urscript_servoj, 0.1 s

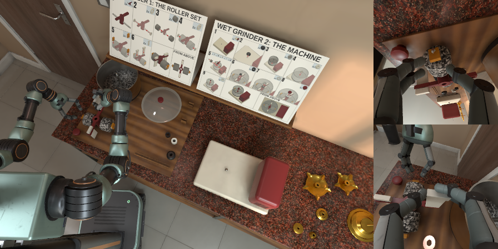R joints 23 -1 84 49 -87 10, 593 -56 210, 24 76 -60, 97 -15 19, 24, tips 0 -22 145, 12 6 141, -12 31 147. L joints 35 -5 59 24 -100 151, 562 80 109, -14 -46 -87, 83 -54 15, 35, tips 0 27 145, 12 -26 147, -12 -26 146. Torso joints 780. Base. Camera 15 -539 1300, 38 1 -92, 3 -100 0
servoj([0.4089, -0.0090, 1.4674, 0.8561, -1.5244, 0.1803]) # right
rq_move(207) # right
set_thumb([0.000, -0.022, 0.145]) # right
set_index([0.012, 0.006, 0.141]) # right
set_middle([-0.012, 0.031, 0.147]) # right
servoj([0.6063, -0.0958, 1.0301, 0.4200, -1.7477, 2.6415]) # left
rq_move(183) # left
set_thumb([0.000, 0.027, 0.145]) # left
set_index([0.012, -0.026, 0.147]) # left
set_middle([-0.012, -0.026, 0.146]) # left
set_torso([0.780])
set_base([0.000, 0.000, 0.0000])

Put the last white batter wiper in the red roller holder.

servoj([0.3936, -0.0175, 1.4766, 0.8467, -1.5060, 0.1709]) # right
rq_move(237) # right
set_thumb([0.000, -0.002, 0.137]) # right
set_index([0.012, 0.007, 0.140]) # right
set_middle([-0.012, -0.001, 0.136]) # right
rq_move(184) # left
set_thumb([0.000, 0.026, 0.145]) # left
set_index([0.012, -0.025, 0.146]) # left
set_middle([-0.012, -0.027, 0.147]) # left
set_base([0.000, 0.000, -0.0002])
